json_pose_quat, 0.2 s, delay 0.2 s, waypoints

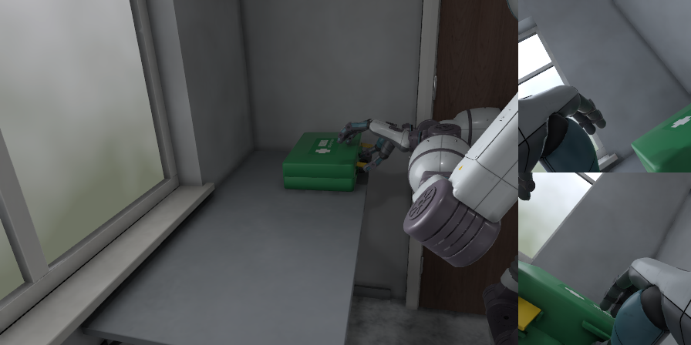R 509 -416 98, 76 0 -65, 65 1 76, 48, tips 21 25 153, 30 93 154, 6 93 154. L 487 -169 163, 75 -14 -65, -64 12 -76, 96, tips 22 1 153, 29 -116 155, 6 -116 155. Base. Camera 377 979 560, 33 -87 -36, -94 -32 -9
{"right": {"position": [0.509, -0.416, 0.098], "rotation": [0.298, 0.638, 0.645, 0.297], "gripper": 0.048, "thumb": [0.021, 0.025, 0.153], "index": [0.030, 0.093, 0.154], "middle": [0.006, 0.093, 0.154]}, "left": {"position": [0.487, -0.169, 0.163], "rotation": [0.269, -0.581, 0.697, -0.323], "gripper": 0.096, "thumb": [0.022, 0.001, 0.153], "index": [0.029, -0.116, 0.155], "middle": [0.006, -0.116, 0.155]}, "base": [0.000, 0.000, 0.000]}

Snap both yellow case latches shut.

{"right": {"position": [0.494, -0.419, 0.111], "gripper": 0.061, "thumb": [0.021, 0.016, 0.153], "index": [0.030, 0.100, 0.154], "middle": [0.006, 0.100, 0.154]}, "left": {"position": [0.488, -0.178, 0.162], "thumb": [0.022, 0.000, 0.153]}}
